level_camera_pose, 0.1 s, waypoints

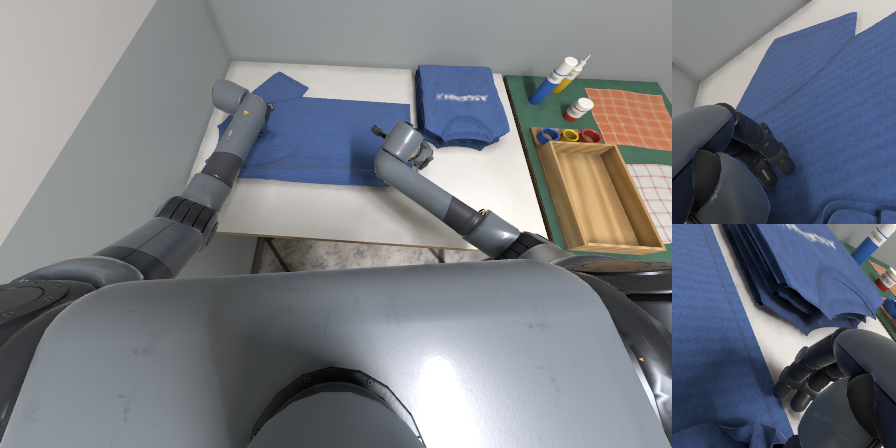R 229 603 438, 1 100 -1, 81 0 59, 47, tips 17 14 124, 26 78 125, 6 78 125, -15 78 121. L -263 604 604, 0 100 0, 14 0 -99, 46, tips 17 -15 124, 26 -78 125, 6 -78 125, -15 -78 121. Base. Head -3 69. Camera 630, 0 93 36, 100 0 0
R557651359501600499581500559047t500500500i500500500m500500500r500500500 L434651401500600500514500401046t500500500i500500500m500500500r500500500 B500500500 E500500

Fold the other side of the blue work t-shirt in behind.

R559651361501600500581499558046t500501500i501500500 L434651404500600500515500401046i501500500
